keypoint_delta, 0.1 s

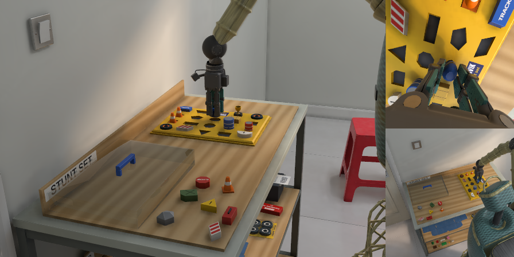R 63 649 1754, 0 100 0, 34 0 94, 30. Camera 1512, -1 38 92, 100 3 0

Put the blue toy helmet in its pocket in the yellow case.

R501502499503501507497501491
